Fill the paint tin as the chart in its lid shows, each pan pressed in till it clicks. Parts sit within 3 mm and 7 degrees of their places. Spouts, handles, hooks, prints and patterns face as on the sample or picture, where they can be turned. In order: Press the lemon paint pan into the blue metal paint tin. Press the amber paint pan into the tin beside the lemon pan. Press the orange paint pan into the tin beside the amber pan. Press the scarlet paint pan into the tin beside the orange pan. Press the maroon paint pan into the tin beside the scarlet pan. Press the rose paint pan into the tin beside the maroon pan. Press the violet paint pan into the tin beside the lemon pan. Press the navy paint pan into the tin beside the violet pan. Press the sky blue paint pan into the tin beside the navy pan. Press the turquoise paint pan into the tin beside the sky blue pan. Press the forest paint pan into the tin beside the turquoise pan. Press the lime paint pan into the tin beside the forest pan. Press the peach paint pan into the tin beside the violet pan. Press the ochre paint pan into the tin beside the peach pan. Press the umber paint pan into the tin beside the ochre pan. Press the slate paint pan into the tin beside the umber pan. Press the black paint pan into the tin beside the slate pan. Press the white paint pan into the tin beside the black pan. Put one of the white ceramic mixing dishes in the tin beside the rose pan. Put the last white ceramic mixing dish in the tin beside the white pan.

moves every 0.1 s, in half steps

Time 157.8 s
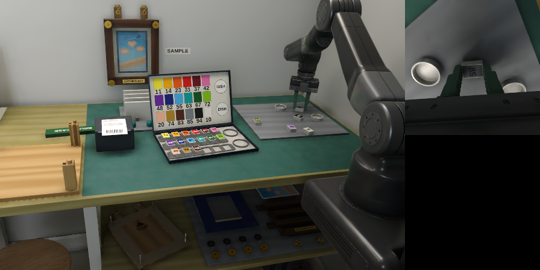C526 R609638603500600500597500475033e600532524

R490456490502494500500
R476456476500484500500
R459466460500474500500
R439480442500462500500
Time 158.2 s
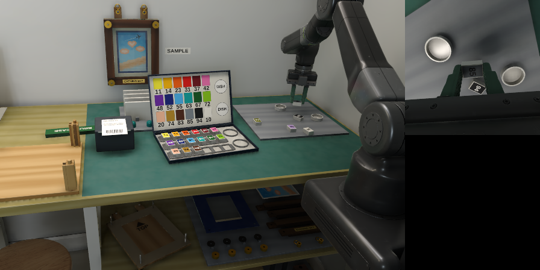C526 R602630597500600500599500490033e597523519

R424490428500452500500
R415496420500448500500
R414498416500446500500
R412498413498444500500
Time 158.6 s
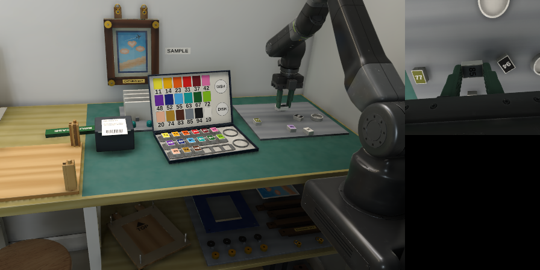C526 R584629579500600500595500530033e587511510

R410498415498442500500
R410500415500442500500
R412500415500444500500
R414498416500444502500
